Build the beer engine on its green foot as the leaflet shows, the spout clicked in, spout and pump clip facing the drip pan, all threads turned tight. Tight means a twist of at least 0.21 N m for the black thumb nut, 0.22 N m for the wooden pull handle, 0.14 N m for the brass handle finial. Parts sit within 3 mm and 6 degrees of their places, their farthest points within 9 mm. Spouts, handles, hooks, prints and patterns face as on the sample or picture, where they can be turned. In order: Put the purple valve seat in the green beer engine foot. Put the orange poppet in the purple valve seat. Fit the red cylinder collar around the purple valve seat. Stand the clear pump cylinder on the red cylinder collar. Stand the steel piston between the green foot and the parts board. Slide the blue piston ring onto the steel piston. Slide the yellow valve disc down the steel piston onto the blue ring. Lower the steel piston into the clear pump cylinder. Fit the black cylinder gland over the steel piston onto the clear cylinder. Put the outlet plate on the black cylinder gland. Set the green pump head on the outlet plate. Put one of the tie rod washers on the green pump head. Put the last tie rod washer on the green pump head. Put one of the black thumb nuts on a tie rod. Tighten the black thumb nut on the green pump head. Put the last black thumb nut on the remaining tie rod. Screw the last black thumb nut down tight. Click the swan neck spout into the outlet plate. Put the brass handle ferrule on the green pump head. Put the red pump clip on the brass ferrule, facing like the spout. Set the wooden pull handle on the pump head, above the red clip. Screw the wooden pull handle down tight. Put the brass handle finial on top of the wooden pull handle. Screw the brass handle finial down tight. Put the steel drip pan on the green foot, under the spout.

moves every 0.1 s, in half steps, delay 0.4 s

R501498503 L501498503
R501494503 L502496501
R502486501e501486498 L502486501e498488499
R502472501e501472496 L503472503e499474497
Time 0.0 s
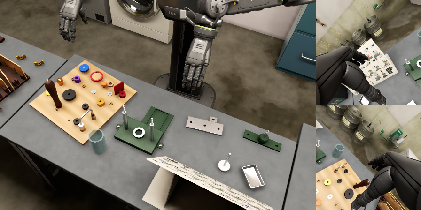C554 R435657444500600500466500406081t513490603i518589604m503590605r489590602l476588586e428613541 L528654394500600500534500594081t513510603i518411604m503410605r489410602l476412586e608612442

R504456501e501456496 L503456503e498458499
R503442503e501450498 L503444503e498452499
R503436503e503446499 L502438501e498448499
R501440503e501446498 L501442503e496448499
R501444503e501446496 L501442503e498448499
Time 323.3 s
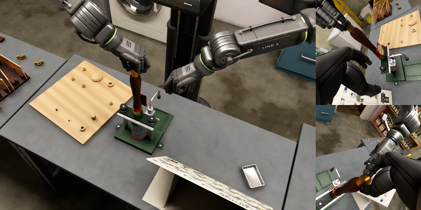C554 R487647391500600500600500498021t513522604i520556605m505556605r492534554l482533549e428608454 L522665388499600500600501506050t512492604i520430606m505429605r492466556l482467550e616605404

R499498502498632499500t502528488i498486495r500500498l500501498e489392555
R499498502497632497500
R499498502497626497500t507528488m499486494r500500498l500501498
R498498499497592497500e556400516
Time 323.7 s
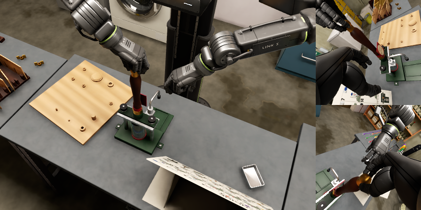C554 R487647391499600501594501466019t512524604i520555605m505555605r492534551l482533546e424602460 L522665388499600500600501506050t512492604i520430606m505429605r492466556l482467550e616605404

Rt514528488i498490496m499484493r500501498
R494498500498520499500
Rt517528488l500501499
hold
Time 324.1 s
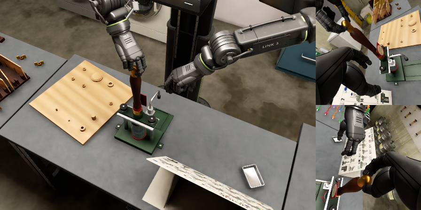C554 R488647392500600501552501414018t505524603i520553604m506557605r492534550l482534544e427586465 L522665388499600500600501506050t512492604i520430606m505429605r492466556l482467550e616605404

Rt518528488r500501499
Rt511516495i498494498m498491496r500501500
Rt501502500i500499500m500499500r500500501
Rt499499500i500501500m500501500r500499501
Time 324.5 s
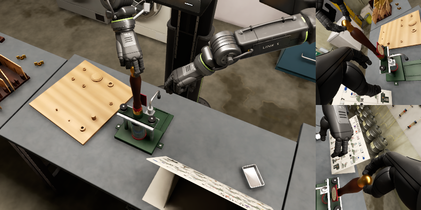C554 R488647391501600499532499405017t504525603i521552604m507557605r492535548l482535543e431579466 L522665388499600500600501506050t512492604i520430606m505429605r492466556l482467550e615605404

R496498501t500499500i500501500m501502500r500499500
Rt500499500i499501500m500502500
Rt500498500i499502500m500503500
Rt503492500i499508500m500506500r500500502l500500502
Rt505493501i499509500m499504500r500499505l500498504
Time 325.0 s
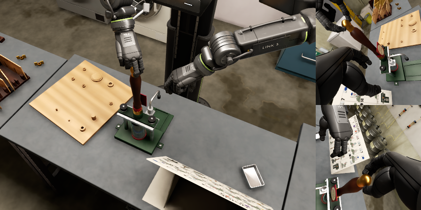C554 R487647391501600499532499405021t504523603i522554605m507558605r492535548l482535543e431578466 L522665387499600500600501506050t512492604i520430606m505429605r492466556l482467550e616605404

Rt506495501i499506500l501497504
Rt505499501i500501501m499500500l500498504
R497488503m499500500r500500502l500500503 L506506500t500505500i500495500m500495500
R493468502502500501500t502500500 L521518492t500509500i500491500m500491500
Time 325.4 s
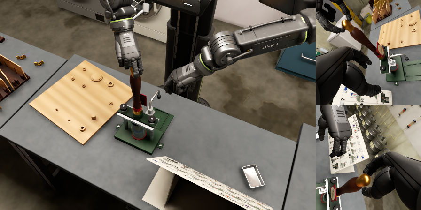C554 R487647391500600499532499405034t507516604i520562605m507563605r492534550l482535544e431578466 L522665388499600500600501506050t512492604i520430606m505429605r492466556l482467550e616605404

R478458497502502501500t501495500i500505500m500505500r500500502 L542538480500498500500
R459470491t501493500i500507500m500507500l501500501 L565558468498496499500t500505500e541550524
R437500488500504500500 L580574458498494499500
R419540491 L590584453499494497500
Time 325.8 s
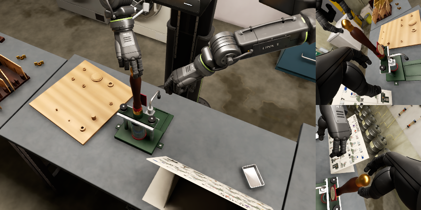C554 R487645391500600500532500405036t512515605i520563606m506563605r492533553l482533549e431578467 L523666387499600500600501506059t512496605i520425606m505425606r492466556l482467550e617606405

R406570499500506500500e457542516 L593586452501494498500
R399588514r499500501e455544521 L593588452501494498500
R402592530500506500500e445554533 L593586452500494500500
R411594549498506499500e435570544 L593586452498494499500
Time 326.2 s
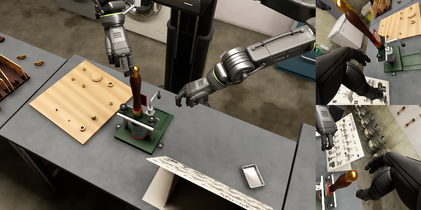C554 R479643389500600500530500405048t512509605i520570606m506570605r492533555l482533550e428579469 L533676381499600500600501509068t512501605i520421606m505421605r492466556l482467550e622612408

R421592563500506500500e432584554 L594586450498494499500
R430592574499506502500e438580564 L596586451499494497500
R443584574e448572563 L594586450499494497500
R460568565500504500500e461560555 L594584450498494499500
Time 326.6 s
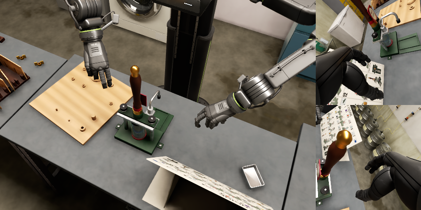C554 R461660392501600500527500404049t513508605i520570606m506570605r491533556l482533550e417590475 L552694371499600501599501512068t512501605i520421606m505421605r492466556l482467550e629620414

R477546547e475544538 L594584450498494499500
R489524528e487528521 L596586451498494499500e476548482
L594586450e471562485
R499502504 L591586451496496499500e465576485
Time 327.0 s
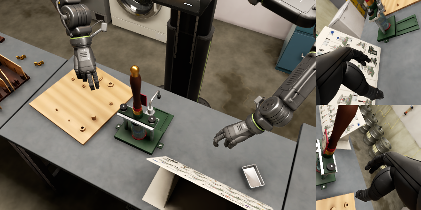C554 R451673403500600500524500403049t513508605i520570606m506570605r491533556l482533550e409600484 L566707363499600501599501516068t512501605i520421606m505421605r492466556l482467550e628623414

L580580458496496499500e460582487
L560570471499496497500e459576491
L536552484
L516528495
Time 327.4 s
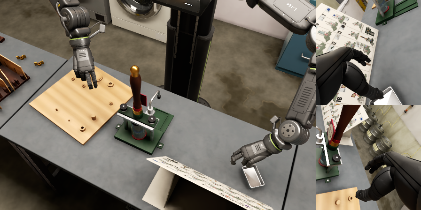C554 R449678407500600500523500403049t513508605i520570606m506570605r491533556l482533550e405606489 L582722354499600501598501519068t512501605i520421606m505421605r492466556l482467550e625631411

L504510501
hold
hold
L499498502
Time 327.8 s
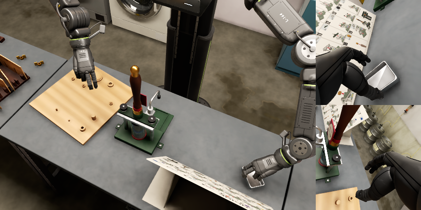C554 R449678407500600500523500403049t513508605i520570606m506570605r491533556l482533550e405607489 L593733349500600500598500521068t512501605i520421606m505421605r492466556l482467550e618643409

hold
L499500502
L497512501499498502500
L497526501
L497532501500498500500e475540500
L497530501
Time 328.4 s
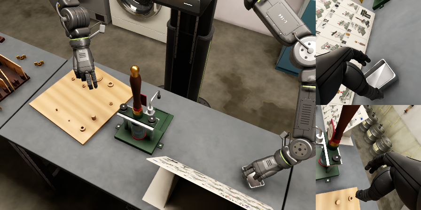C554 R449678407500600500523500403049t513508605i520570606m506570605r491533556l482533550e405606489 L593734349500600500598500521068t512501605i520421606m505421605r492466556l482467550e617645409

hold
hold
L499502504
Lt500498500i500501500m500502500
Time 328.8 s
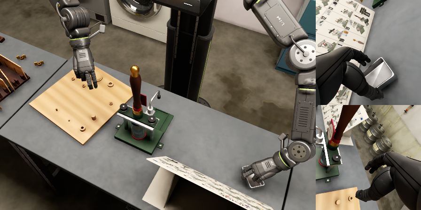C554 R449678407500600500523500403049t513508605i520570606m506570605r491533556l482533550e405606489 L593738348499600500598501521068t512501605i520421606m505421605r492466556l482467550e615649409

Lt500495500i500503500m500505500
hold
L499496502t500496500i500503500m500505500
Lt500496500i500503500m500505500
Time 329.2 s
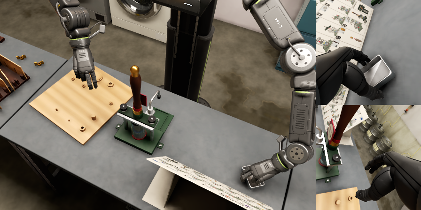C554 R449678407500600500523500403049t513508605i520570606m506570605r491533556l482533550e405606489 L593741349500600500598500522068t512501605i520421606m505421605r492466556l482467550e613651409

Lt500496500i500503500m500505500
Lt500496500i500503500m500505500
Lt500501500i500503500m501500500
Li500503500
